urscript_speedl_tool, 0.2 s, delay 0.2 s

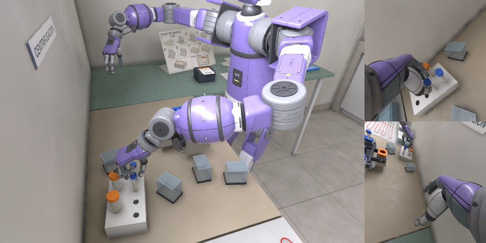R -316 404 1045, 0 100 0, -27 0 -96, 81, tips 15 -1 125, 24 95 126, 6 95 125, -10 40 66. L -151 529 490, 0 100 0, 100 0 4, 25, tips 15 -27 124, 24 -67 126, 7 -67 126, -10 -40 66. Base. Camera 657, 0 56 83, 100 0 0

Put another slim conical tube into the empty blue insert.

speedl(in_tool([0.000, 0.000, 0.000, 0.00, 0.00, 0.00]), a=5) # right
rq_move(39) # right
set_thumb([0.000, 0.000, 0.000]) # right
set_index([0.000, 0.000, 0.000]) # right
set_middle([0.000, 0.000, 0.000]) # right
set_ring([0.000, 0.000, 0.000]) # right
speedl(in_tool([-0.001, 0.000, 0.002, 0.00, 0.00, 0.00]), a=5) # left
rq_move(250) # left
set_thumb([0.000, -0.011, 0.000]) # left
set_index([0.000, 0.017, 0.000]) # left
set_middle([0.000, 0.017, 0.000]) # left
set_ring([0.000, 0.000, 0.000]) # left
set_base([0.000, 0.000, 0.00])
